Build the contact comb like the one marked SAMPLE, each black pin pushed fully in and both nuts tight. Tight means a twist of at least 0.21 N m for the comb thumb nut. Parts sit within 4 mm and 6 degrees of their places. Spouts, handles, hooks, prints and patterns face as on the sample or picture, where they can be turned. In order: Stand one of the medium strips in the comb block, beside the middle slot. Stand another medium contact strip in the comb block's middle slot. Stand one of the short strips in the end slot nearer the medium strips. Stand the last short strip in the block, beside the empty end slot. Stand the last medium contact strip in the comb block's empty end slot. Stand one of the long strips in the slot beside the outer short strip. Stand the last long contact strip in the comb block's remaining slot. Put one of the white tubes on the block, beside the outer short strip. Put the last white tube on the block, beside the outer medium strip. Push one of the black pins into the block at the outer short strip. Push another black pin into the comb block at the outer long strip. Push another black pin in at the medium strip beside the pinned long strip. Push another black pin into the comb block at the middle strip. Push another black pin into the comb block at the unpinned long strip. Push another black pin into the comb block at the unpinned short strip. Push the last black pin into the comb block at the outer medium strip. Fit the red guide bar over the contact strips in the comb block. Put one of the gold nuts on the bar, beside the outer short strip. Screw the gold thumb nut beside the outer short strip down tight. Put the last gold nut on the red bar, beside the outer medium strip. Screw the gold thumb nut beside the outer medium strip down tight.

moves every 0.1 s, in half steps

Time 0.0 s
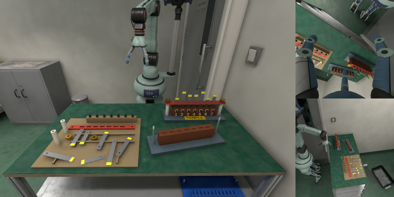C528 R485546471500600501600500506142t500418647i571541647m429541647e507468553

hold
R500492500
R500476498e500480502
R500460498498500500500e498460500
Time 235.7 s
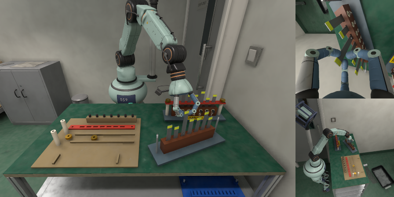C528 R534578366518590461563520575018t500481633i511506630m484510633e483481456

R500508500
R500510500
R500510500
R500510500
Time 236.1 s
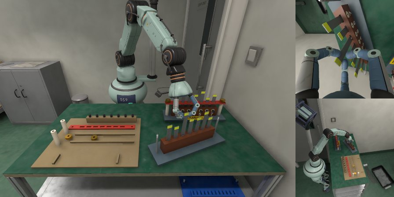C528 R534581366518590461563520575018t500481633i511506630m484510633e484482455

R500510500
R500510500
R500510500
R500510500
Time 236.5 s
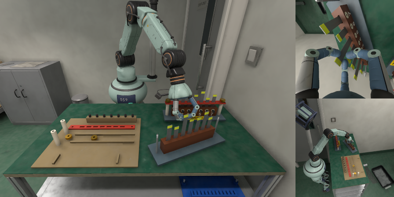C528 R534583366518590461563520575018t500481633i511506630m484510633e484483454

R500510500
R500510500
R500510500
R500508500
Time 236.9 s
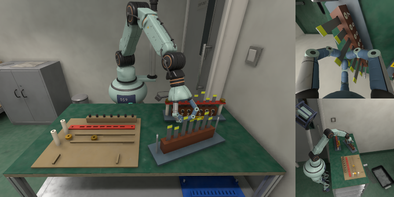C528 R534585365518590461563520575018t500481633i511506630m484510633e485484453

hold
R500500500
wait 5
Rt500503498m503495497
Rt500501499m501498499
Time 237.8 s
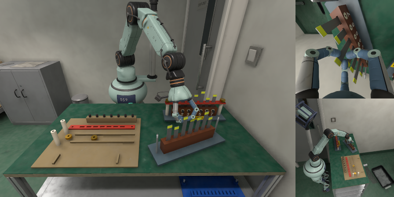C528 R534585365518590461563520575018t500480633i511506630m484509633e485484453

Rt500499500i501500500m499500500
Rt500497500i503502500m497502500
Rt500497500
Rt500498500
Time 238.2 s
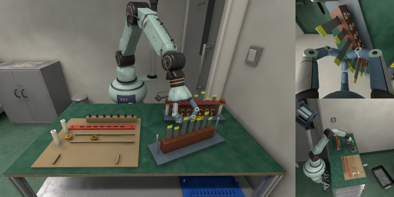C528 R534585365518590461563520575023t500478633i513508630m481511633e485484453

hold
R500492500
R500480500
R498466502i503502501
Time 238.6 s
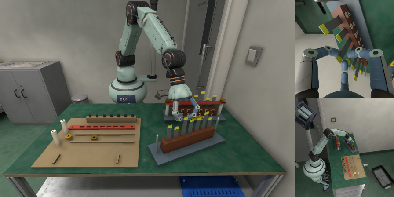C528 R534582366518590461563520575024t500477633i514508630m481511633e484483454

R495458505502498502500t500501500i504502502m501500500
R480456515505494507500i504502502
R462460525510490511500
R442486530514488512500i502501501
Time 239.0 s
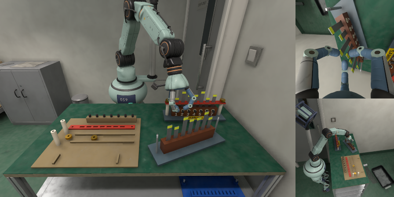C528 R529574369516592465559520578026t500478633i517510632m481511633e481478458

R432514528516488512500
R439518520512492510500
R452508514507496507500
R471502511505500503500
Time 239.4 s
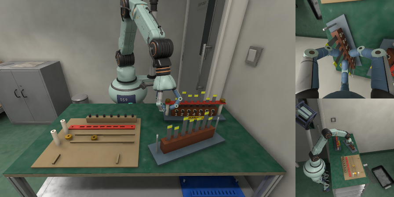C528 R516576374511596475552516584027t500478633i518511632m482511633e476476459

hold
hold
hold
hold
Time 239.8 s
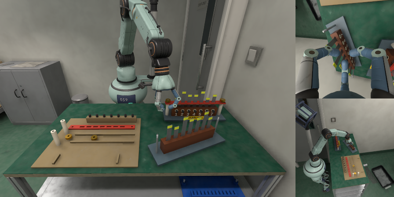C528 R515576375511596475553516583027t500478633i518511632m482511633e476476459

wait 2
Rt500499501i501501501m499500501
Rt500490508i509505508m491505508
Rt500475514i526515516m474515515
Rt500453514i543525514m457524514
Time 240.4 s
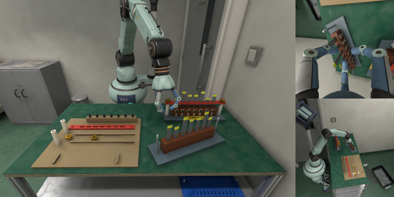C528 R515576375511596475553516583047t500468641i527516641m473516641e476476459

Rt500455507i542524506m458524506
Rt500466500i527515500m473515500
Rt500483497i514508497m486508497
hold
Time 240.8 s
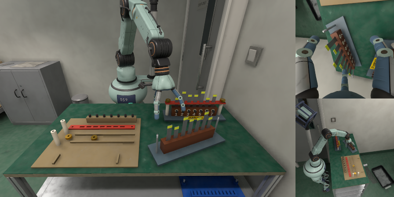C528 R515576375511596475553516583138t500423648i567538648m433538648e476476459

Rt500497499
hold
hold
hold
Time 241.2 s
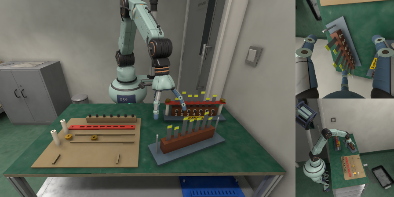C528 R515576375511596475553516583142t500418646i571541647m429541647e476476459

R500482500
R500464498502500502500
R500448498
R502440500502500502500
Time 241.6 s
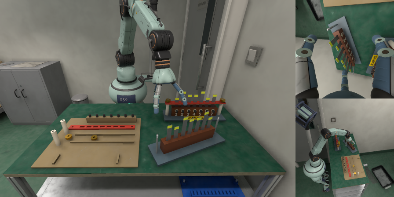C528 R515570374510597476553515584142t500418646i571541647m429541647e475474461

R502432500
R500436500500500498500
R498446500498500498500
R498458500
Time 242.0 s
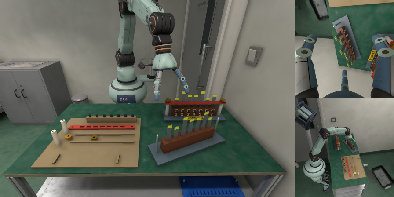C528 R515555375510596475553516583142t500418646i571541647m429541647e473471465

R500478500
R502494498
hold
hold
hold
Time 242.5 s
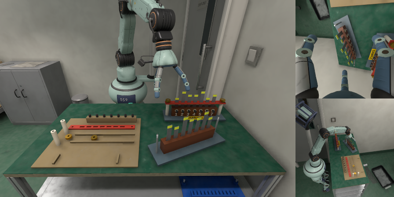C528 R515553374510596475553516583142t500418646i571541647m429541647e473471466

B500504500
B500512499
B500520499
B499526499
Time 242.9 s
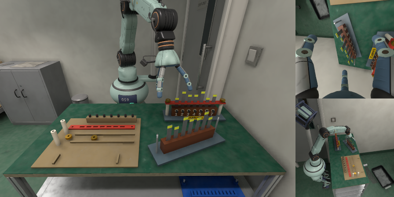C528 R519553374510596475553516583142t500418646i571541647m429541647e477471466

B499530499
B499530498
B500529498
B500524499
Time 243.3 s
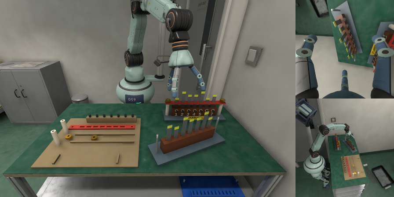C528 R532553375510596475553516583142t500418646i571541647m429541647e490471466

B500518499
B499511499
hold
hold
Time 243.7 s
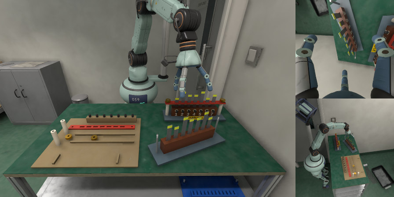C528 R537553375510596475554516583142t500418646i571541647m429541647e496471466

hold
hold
hold
hold
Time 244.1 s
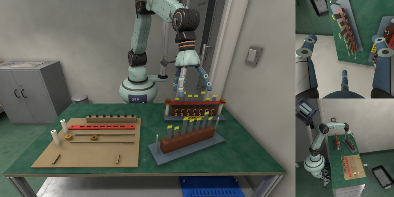C528 R537553375510596475554516583142t500418646i571541647m429541647e495471466

hold
R484502499502502500500t500503500i497498500m503498500
R467506497504504501500t500513500i489494500m510494500
R455510495509504503500m510494500
